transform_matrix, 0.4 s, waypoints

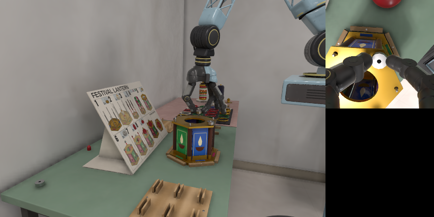R 465 243 173, 9 -9 -99, -71 -71 0, 19, tips 0 -23 175, 30 95 176, 0 19 178, -30 95 176. Camera 108 1027 357, 55 -81 -21, -83 -57 0
matrix: 0.701 -0.708 0.086 0.465 -0.703 -0.706 -0.086 0.243 0.122 0.000 -0.993 0.173; gripper: 0.019; thumb: 0.000 -0.023 0.175; index: 0.030 0.095 0.176; middle: 0.000 0.019 0.178; ring: -0.030 0.095 0.176

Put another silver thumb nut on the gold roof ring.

matrix: 0.708 -0.701 0.088 0.465 -0.696 -0.713 -0.085 0.243 0.122 -0.001 -0.993 0.168; gripper: 0.017; middle: 0.000 0.020 0.178; ring: -0.030 0.096 0.176
